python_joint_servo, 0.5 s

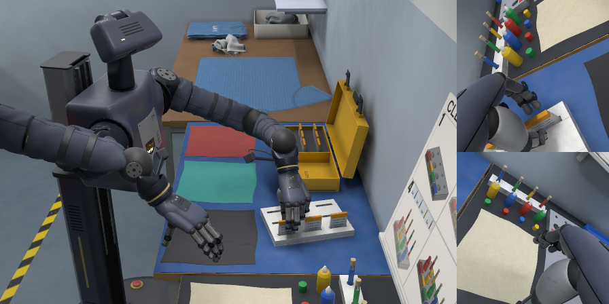R joints 30 134 -32 134 106 -35 26, 367 -395 211, 0 0 -100, 100 0 0, 96, tips 15 -12 123, 21 106 124, 4 106 125, -13 107 122, -28 104 102. L joints 64 18 -64 95 62 -70 6, 526 -60 62, 0 -1 -100, -47 88 0, 28, tips 15 -25 125, 23 -68 125, 6 -68 125, -10 -40 66, -22 -39 60. Torso joints 585. Base. Camera 681 -1268 946, -22 85 -48, 97 25 -1
right.servo_j([0.525, 2.335, -0.555, 2.346, 1.849, -0.603, 0.445])
right.gripper.move(0.096)
right.move_thumb(0.015, -0.012, 0.123)
right.move_index(0.021, 0.106, 0.124)
right.move_middle(0.004, 0.106, 0.125)
right.move_ring(-0.013, 0.107, 0.122)
right.move_little(-0.028, 0.104, 0.102)
left.servo_j([1.114, 0.313, -1.125, 1.657, 1.087, -1.227, 0.097])
left.gripper.move(0.028)
left.move_thumb(0.015, -0.025, 0.125)
left.move_index(0.023, -0.068, 0.125)
left.move_middle(0.006, -0.068, 0.125)
left.move_ring(-0.010, -0.040, 0.066)
left.move_little(-0.022, -0.039, 0.060)
torso.move(0.585)
base.move(0.000, 0.000, 0.000)

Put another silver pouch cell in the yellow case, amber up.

left.gripper.move(0.008)
left.move_thumb(0.015, -0.036, 0.125)
left.move_index(0.023, -0.058, 0.125)
left.move_middle(0.006, -0.059, 0.126)
left.move_little(-0.021, -0.039, 0.059)
